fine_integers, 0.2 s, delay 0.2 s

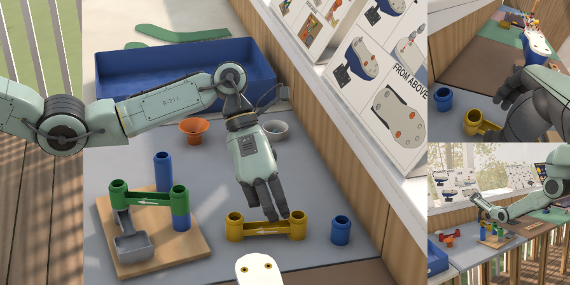R 751 -342 89, 28 -15 -95, -47 -88 0, 50, tips 20 22 148, 31 91 150, 8 91 150, -13 49 80. Base. Camera 213 -1124 857, 38 74 -55, 88 -47 -3
75097,-34162,8933,29378,-7357,4744,4979,1957,2204,14824,3063,9092,14982,779,9094,15025,-1336,4858,8002,0,0,0

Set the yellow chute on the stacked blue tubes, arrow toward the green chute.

75010,-34164,6148,29394,-7325,4731,3613,1959,2979,14824,3064,8311,14982,778,8202,14965,-1337,4857,8012,1,0,0
